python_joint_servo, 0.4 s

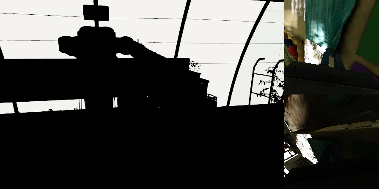R joints 82 -21 -118 75 94 -103 98, 537 307 831, 0 -64 -77, 0 77 -64, 15. L joints 52 53 -67 86 106 -63 18, 806 307 831, -1 -64 -77, 0 77 -64, 15. Torso joints 754. Base. Camera 1862 -8 1282, -95 22 -23, 22 98 1
right.servo_j([1.430, -0.374, -2.059, 1.301, 1.643, -1.805, 1.706])
right.gripper.move(0.015)
left.servo_j([0.907, 0.922, -1.166, 1.501, 1.858, -1.107, 0.309])
left.gripper.move(0.015)
torso.move(0.754)
base.move(0.000, 0.000, 0.000)

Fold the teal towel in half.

right.servo_j([1.438, -0.364, -2.023, 1.317, 1.630, -1.770, 1.709])
right.gripper.move(0.021)
left.servo_j([0.937, 0.940, -1.183, 1.523, 1.805, -1.129, 0.351])
left.gripper.move(0.025)
torso.move(0.755)
